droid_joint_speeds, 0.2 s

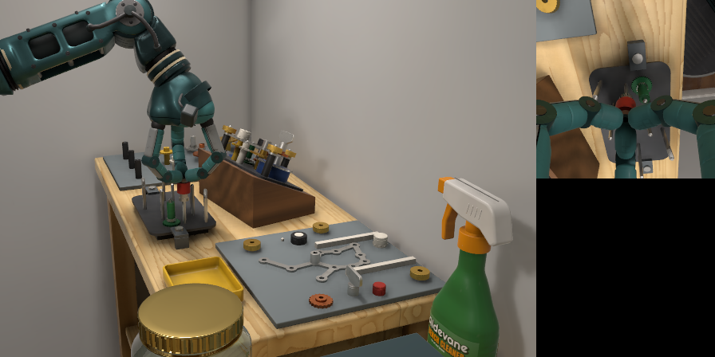R joints 39 -7 116 -24 -76 -144, 293 -224 86, 0 0 -100, -25 97 0, 6, tips 0 -12 136, 10 6 136, -9 5 136. Torso joints 775. Base. Camera -384 -744 379, 83 46 -32, 49 -87 1

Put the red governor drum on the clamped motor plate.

[-0.01, -0.01, -0.08, -0.01, 0.08, 0.04, 1.00, 0.000, 0.000, 0.000, 0.000, 0.000, 0.000, 0.000, 0.000, 0.000, 0.000, 0.000, 0.000, 0.00]
